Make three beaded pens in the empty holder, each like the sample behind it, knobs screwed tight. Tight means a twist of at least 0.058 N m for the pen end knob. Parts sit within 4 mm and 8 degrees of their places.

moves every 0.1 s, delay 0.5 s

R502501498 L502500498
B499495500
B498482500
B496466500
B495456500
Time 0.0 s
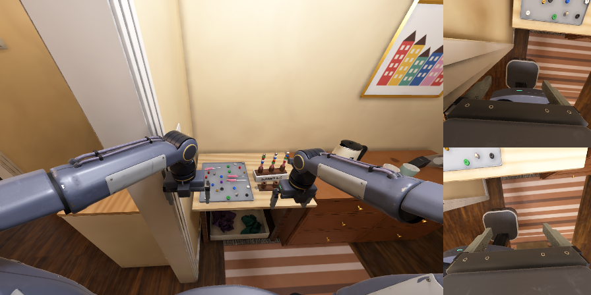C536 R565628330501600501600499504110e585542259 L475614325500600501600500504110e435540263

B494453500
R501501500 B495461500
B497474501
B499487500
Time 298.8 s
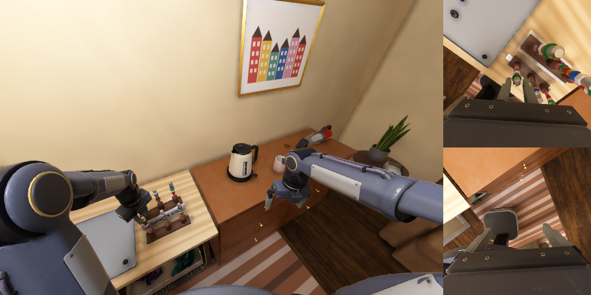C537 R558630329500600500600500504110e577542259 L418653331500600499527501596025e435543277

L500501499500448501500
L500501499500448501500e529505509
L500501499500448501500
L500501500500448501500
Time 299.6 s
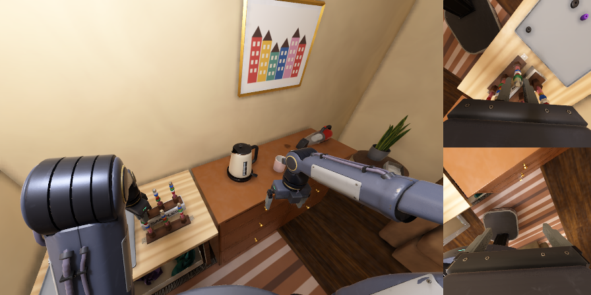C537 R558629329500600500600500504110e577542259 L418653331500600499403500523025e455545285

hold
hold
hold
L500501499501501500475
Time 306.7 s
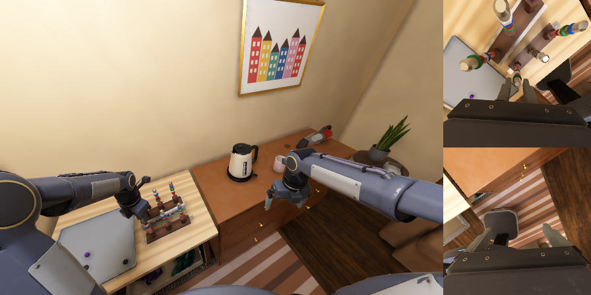C537 R558630329500600500600500504110e577542259 L418653331500600500598500479025e426544273

L500501499500447500500
L501501499500448500500
L500500499500447501500
L500501499500447501500
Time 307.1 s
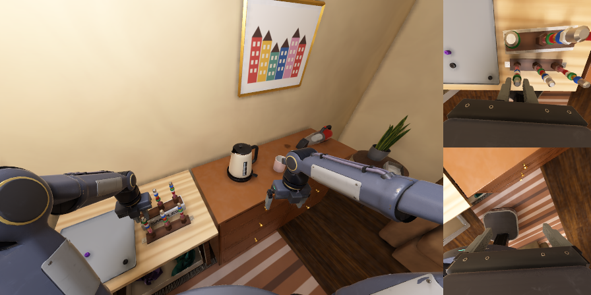C537 R558630329500600500600500504110e577542259 L418653331499600500583501556025e430543275

L500501499501446500500
L500501499501446500500
L500501499500448500500
L500501499500447500500e527503510
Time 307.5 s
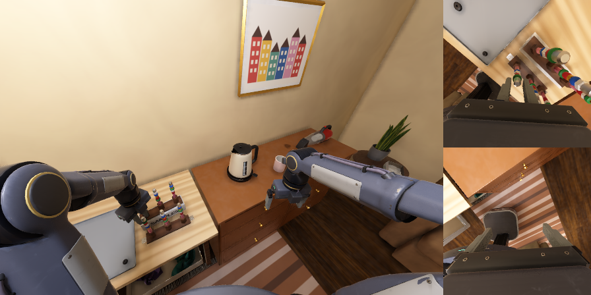C537 R558629329500600500600500504110e577542259 L418653331500600499518501598025e436543277

L500501500500447501500
L500501500500447501500
L500501499500448500500
L499501499500460500500
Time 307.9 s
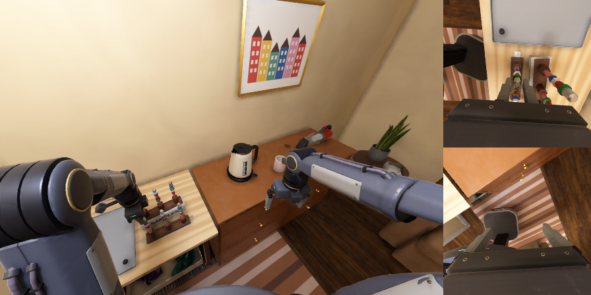C537 R558629329500600500600500504110e577542259 L418653331500600500441500581025e445543280

L499501499500481500500
L499501498500495500500
L499501498
hold
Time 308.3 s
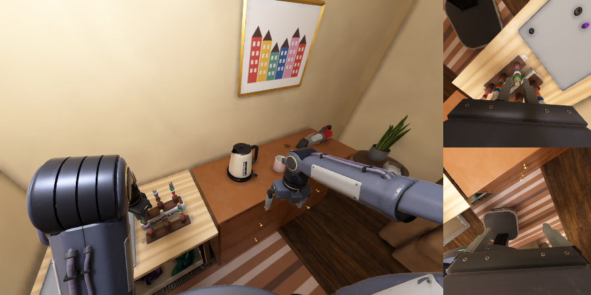C537 R558629329500600500600500504110e577542259 L418653331499600499401499513025e457546286

hold
L500501499500501500475
hold
hold
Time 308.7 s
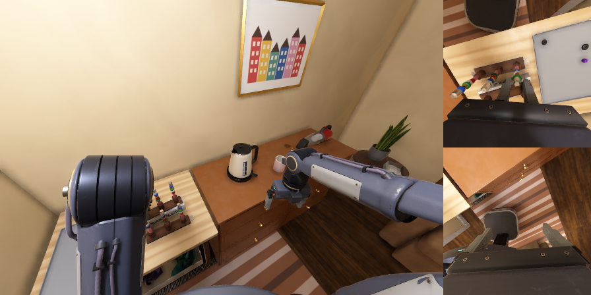C537 R558629329500600500600500504110e577542259 L418653331500600499401500486025e460547287

hold
hold
hold
L500501499500512500500
L500501499500533499500
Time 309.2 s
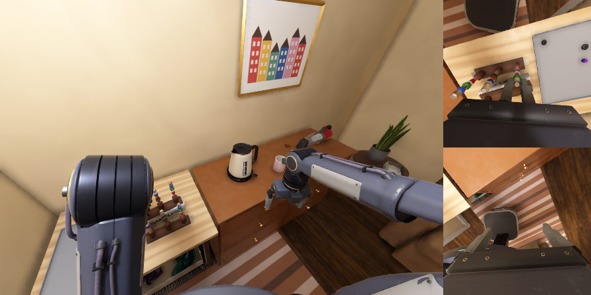C537 R558629329500600500600500504110e577542259 L418653331500600499401500487015e459547287

L499501499500547499500
L499501499500551499500
L500501499500553499500
L500501499500553499500
L500501499500553499500
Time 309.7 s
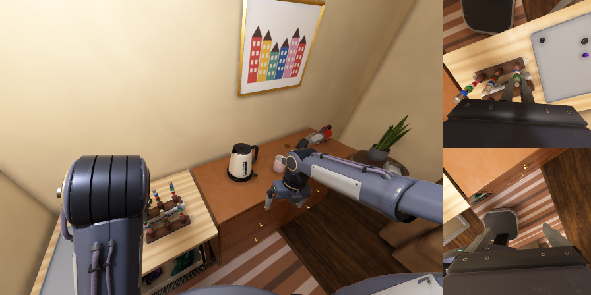C537 R558629329500600500600500504110e577542259 L418653331500600499401500511015e456546285

L500501499500552499500
L500501499500552499500
L500501499500553499500
L500501499500553499500
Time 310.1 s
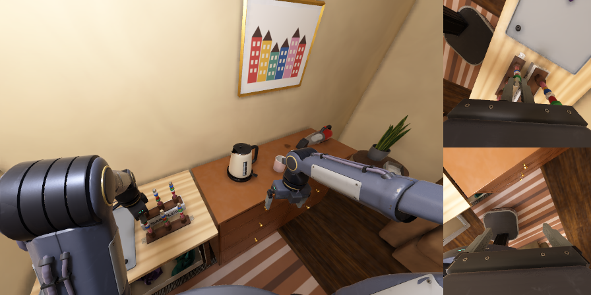C537 R558629329500600500600500504110e577542259 L418653331500600499438501579015e445543280

L500501498499552500500
L500501498499553500500
L500501499500553499500
L500501499500553499500
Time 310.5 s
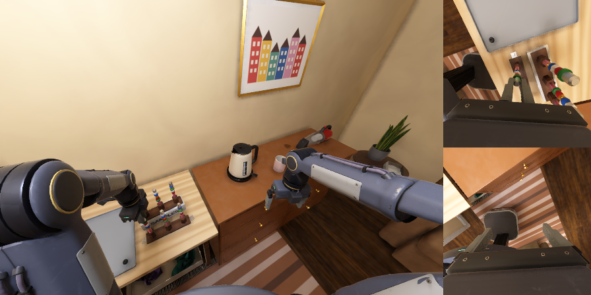C537 R558629329500600500600500504110e577542259 L418653331500600499514501599015e436543277

L500501499500552500500
L500501499500552500500
L500501499499552500500
L499501499499552500500
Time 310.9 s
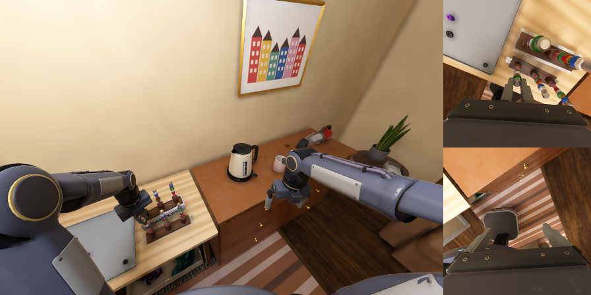C537 R558629329500600500600500504110e577542259 L418653331500600499581500558015e429543275

L500501499500554499500
L500501499500554499500
L500501499500553500500
L500501499500553500500
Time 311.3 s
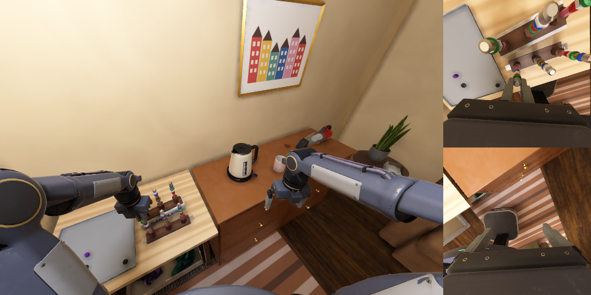C537 R558629329500600500600500504110e577542259 L418653331500600499599500483015e425544274

L500500498500554499500
L500500498500553499500
L500501499500552500500
L500501499500553500500
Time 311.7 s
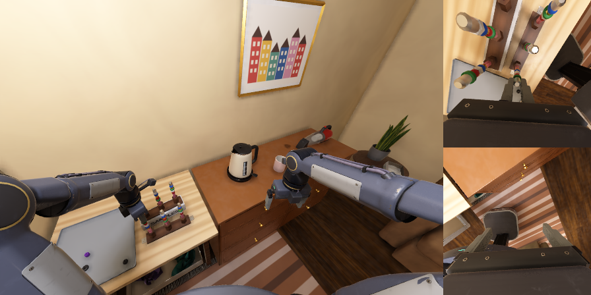C537 R558629329500600500600500504110e577542259 L418653331500600499556499417015e422545273

L500501499499553499500
L500501499499553499500
L500501498500554500500
L500500498500540500500
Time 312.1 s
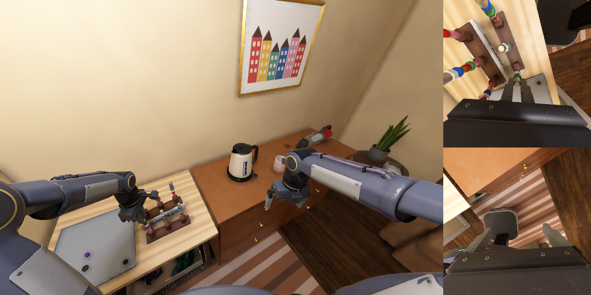C537 R558629329500600500600500504110e578542259 L418653331500600500479499402015e419545271

L500500499500519500500
hold
hold
L500501499500500500510
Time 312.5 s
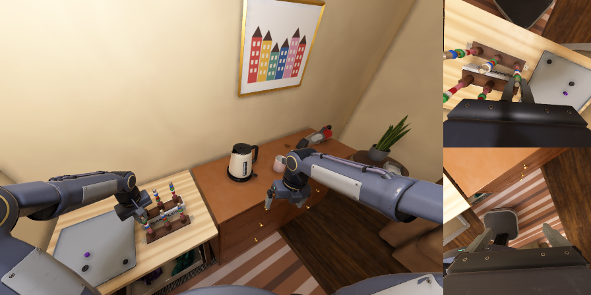C537 R558629329500600500600500504110e578542259 L418653331500600499415500448015e416546271

hold
hold
hold
L500501499500496500500
L500501499500478500500e506497500
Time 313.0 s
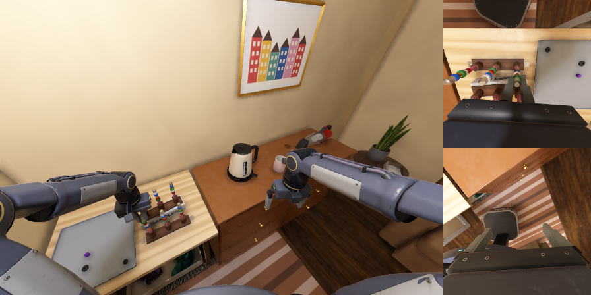C537 R558629329500600500600500504110e577542259 L418653331500600499407500463015e415546271

L500500499500458501500
L501500499500449501500
L500501499500448500500
L500501499500447500500
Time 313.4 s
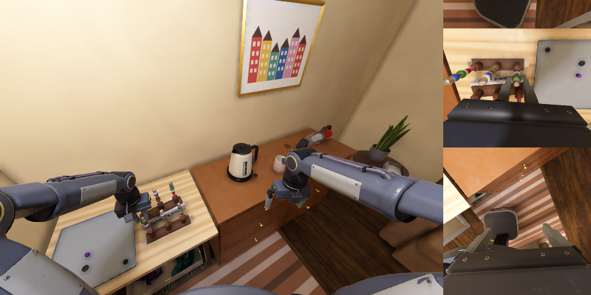C537 R558629329500600500600500504110e577542259 L418653331500600499407500462025e415546271

L500501499500447501500
L500501499500447501500
L500501499500447500500
L500501499500447500500
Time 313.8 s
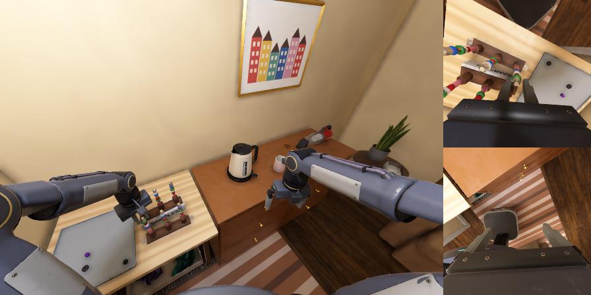C537 R558630329500600500600500504110e577542259 L418653331500600499447499415025e418545271

L500501499500446500500
L501501499500448500500
L501501499499447501500
L500501499499447501500
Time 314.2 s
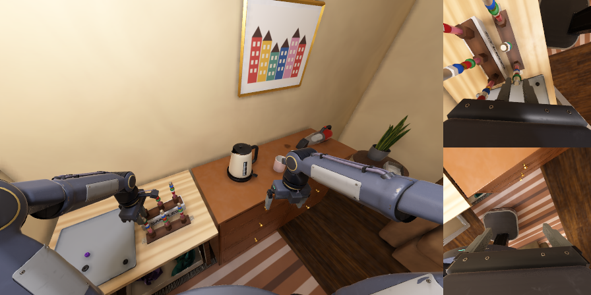C537 R558630329500600500600500504110e577542259 L417653331500600499524499403025e421545272

L500500500500447500500e511497500
L500500499501447500500
L500501499500448501500
L500501499500447501500
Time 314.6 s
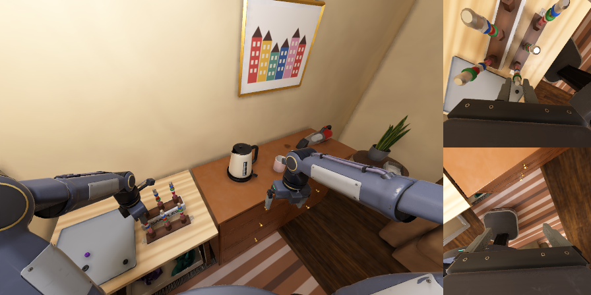C537 R558630329500600500600500504110e578542260 L418654331500600499587499451025e423544273

L500501500500447500500
L500501499500447500500
L500501499500446500500
L500501499500447500500
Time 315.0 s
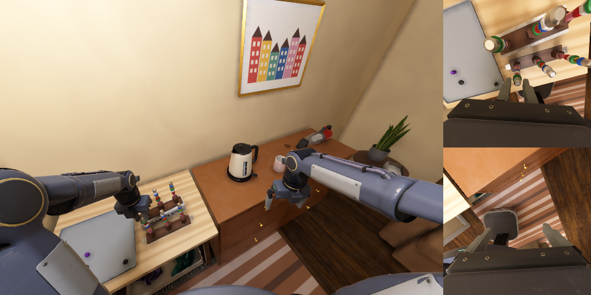C537 R558630329500600500600500504110e577542259 L418653331500600500596500528025e428543274

L500501499500448501500e518498503
L500501499500448501500
L501501499500447500500
L500501499500447500500
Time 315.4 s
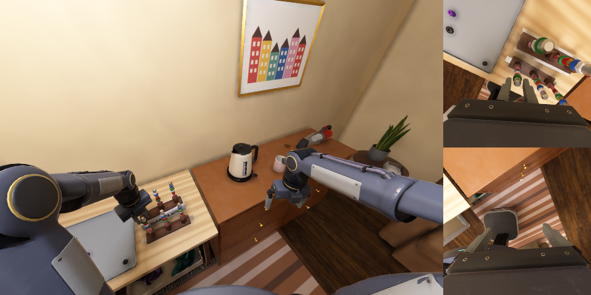C537 R558629329500600500600500504110e578542259 L418653331500600499545501589025e433543276

L500501500500448501500
L500501499500447501500
L500501499500448500500
L500501499500448500500
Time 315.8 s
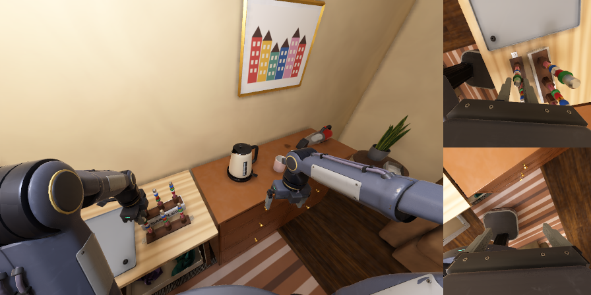C537 R558630329500600500600500504110e577542259 L418653331500600499467501595025e441543279

L499501499500452501500
L500501500500470501500
L500502499500489500500
hold
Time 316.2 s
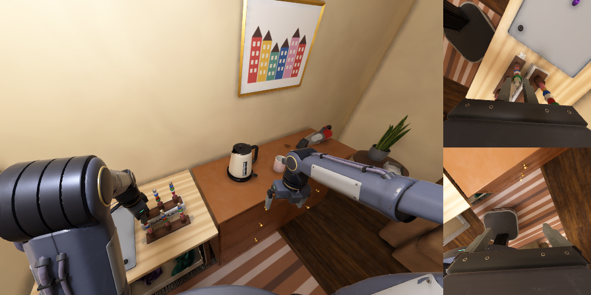C537 R558630329500600500600500504110e577542259 L418653331500600499409500542025e451544283

hold
hold
L500501500500500500475
hold
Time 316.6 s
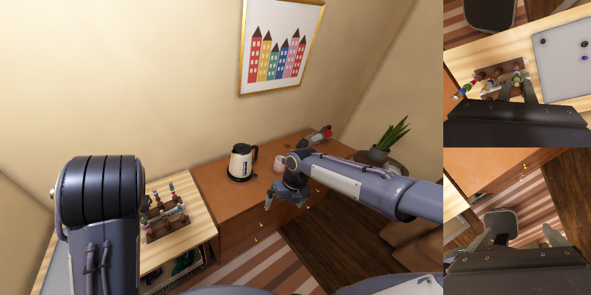C537 R558630329500600500600500504110e577542259 L418653331500600499401499487025e458546286

L500501499
hold
hold
hold
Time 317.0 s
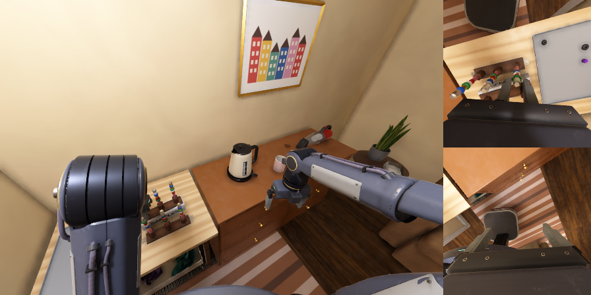C537 R558629329500600500600500504110e577542259 L418654331500600499401500486025e458546286

L500501499500504500500
L500501499500523500500
L499501499500542499500
L499501499500551499500
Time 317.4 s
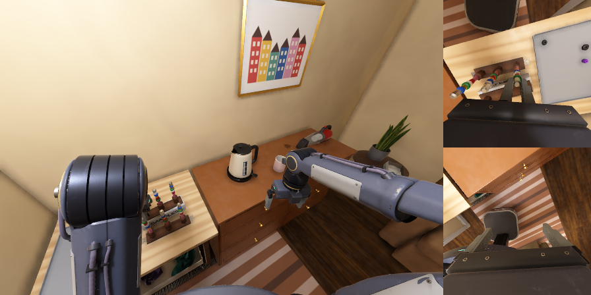C537 R558629329500600500600500504110e577542259 L418654331500600499401500486015e458546286

L499501499500553499500
L500501499500552499500
L500501499500552499500
L500501499500553499500
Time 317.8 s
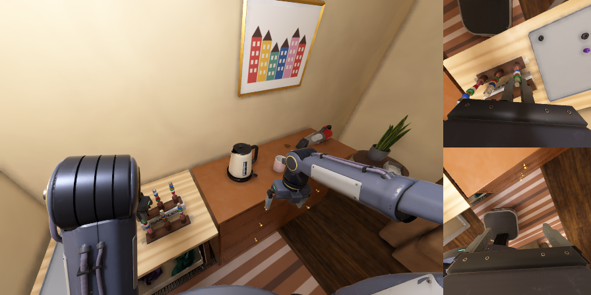C537 R558630329500600500600500504110e577542259 L418654331500600499402500519015e453545284

L500501499500553499500
L500501499500552499500
L500501499500553499500
L500501499500553499500
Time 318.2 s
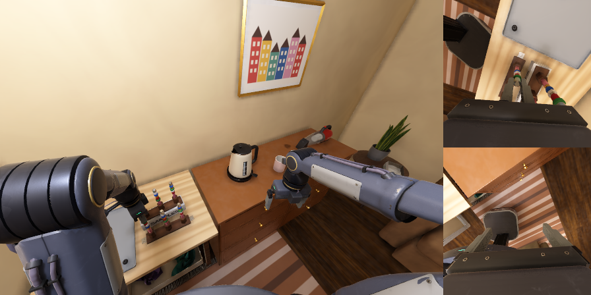C537 R558630329500600500600500504110e577542259 L418654331500600499446501584015e442543280

L500501499500552499500
L500501498500552499500
L500501498500552500500
L500501499500553500500
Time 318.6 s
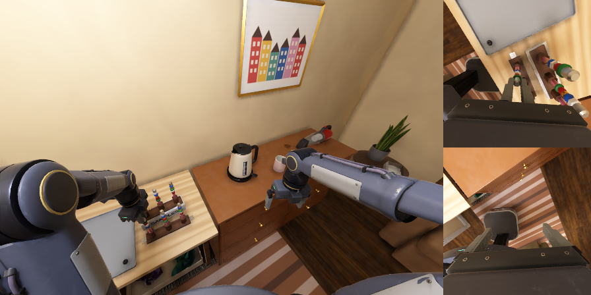C537 R558629329500600500600500504110e577542259 L418654331500600499524501597015e434543277

L500501499499553500500
L500501499499554500500
L500500499500553499500
L500500499500553499500
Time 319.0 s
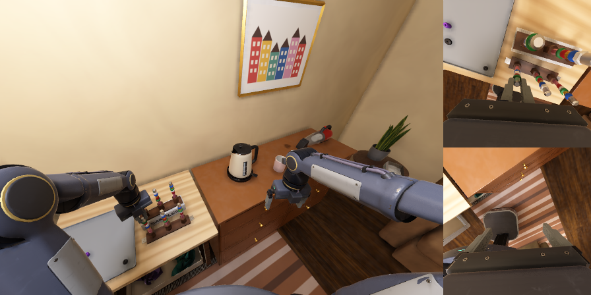C537 R558629329500600500600500504110e577542259 L418654331500600499586500551015e428543274

L500501499500552500500
L500501499500553500500
L500501499500553499500
L500500499500553499500
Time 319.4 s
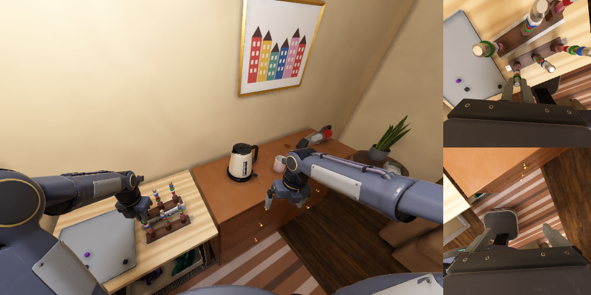C537 R558629329500600500600500504110e577542259 L418654331500600499596500472015e424544273

L500500499500553500500
L500501499500552500500
L500501499500552499500
L500501499500552499500e498500497
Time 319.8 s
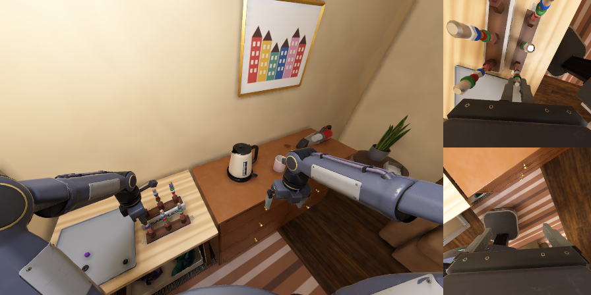C537 R558629329500600500600500504110e577542259 L418654331500600499547499412015e421545272

L500501498500553500500
L500500498500554500500
L500500499500549500500
L500501499499530500500
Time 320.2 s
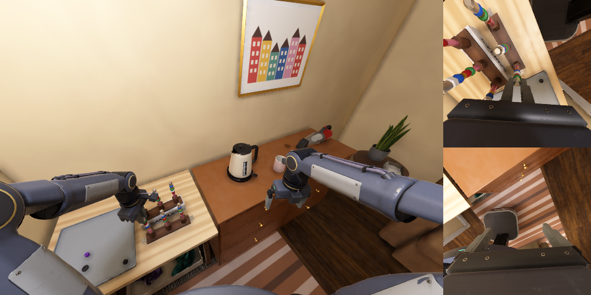C537 R558629329500600500600500504110e577542259 L418654331500600499469499405015e418546272

hold
L499501499500501500500
hold
hold
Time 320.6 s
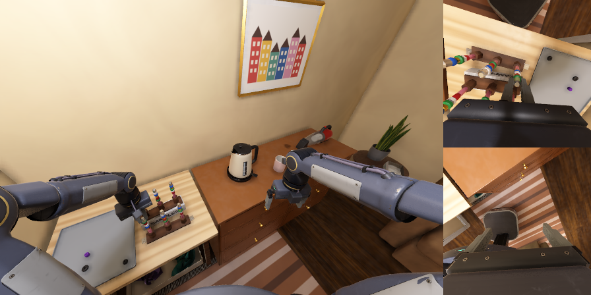C537 R558629329500600500600500504110e577542259 L418654331500600500411500454015e416546271

L500501499500500501510
hold
hold
L500500499500500500500
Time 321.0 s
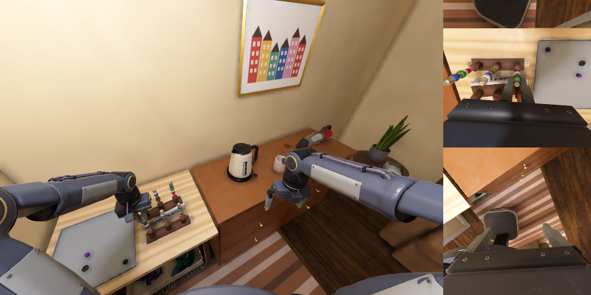C537 R558629329500600500600500504110e577542259 L418654331500600499407500463015e416546271

hold
hold
L500501499500496500500
L500501499500478500500
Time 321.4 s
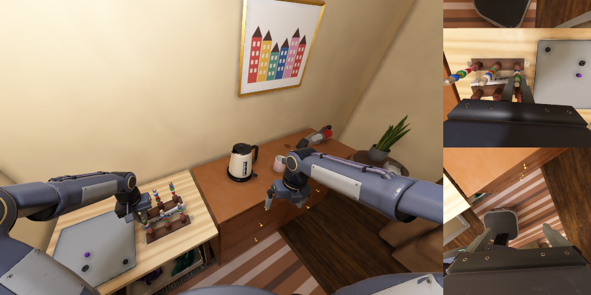C537 R558629329500600500600500504110e577542259 L418654331500600499407499463015e416546271

L500501499500458501500
L500501499500449501500
L501501499500448500500
L501501499500447500500
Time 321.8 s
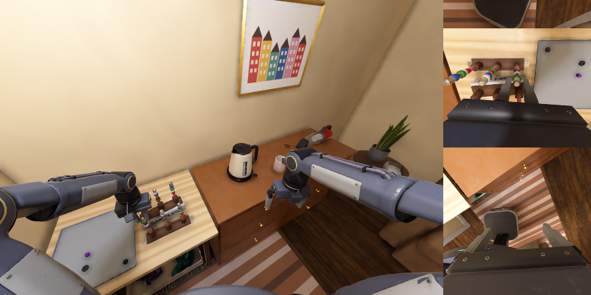C537 R558629329500600500600500504110e578542259 L418654331500600499408500461025e416546271

L500501499500446500500
L500501499500447500500
L500500499499447501500
L500500499499447501500
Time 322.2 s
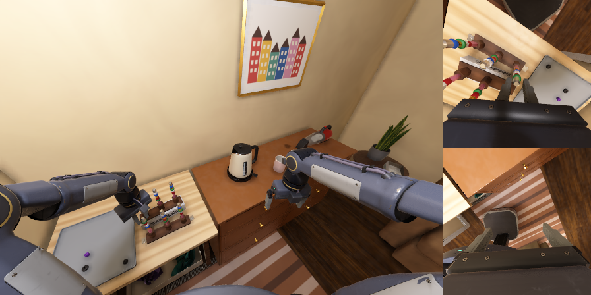C537 R558629329500600500600500504110e577542259 L418654331500600499455499411025e418546272

L500501499500447500500
L500501499500448500500e509497500
L500501499500448501500
L501501500500447501500
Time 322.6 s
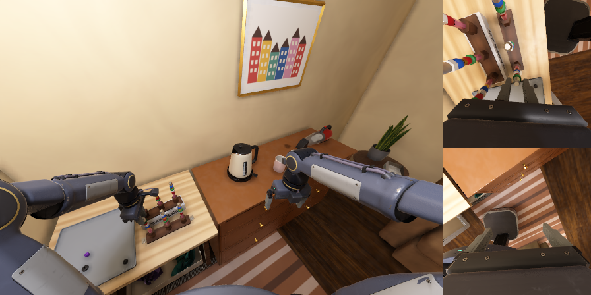C537 R558629329500600500600500504110e578542259 L418653331500600499534499406025e420545272

L500501499500447500500
L500501499500448500500
L500501499500448500500
L500501499500447500500
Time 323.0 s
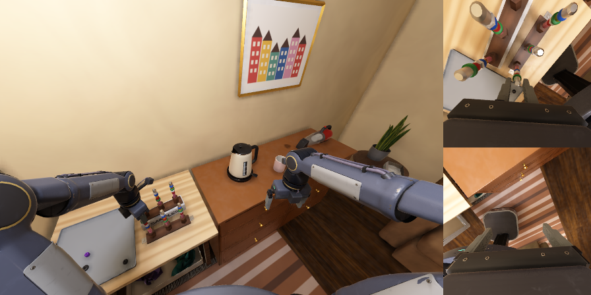C537 R558629329500600500600500504110e577542259 L418654331500600499591499459025e424544273

L500501499500447501500
L500501499500447501500
L501500499500448500500e515498502
L500501499500448500500
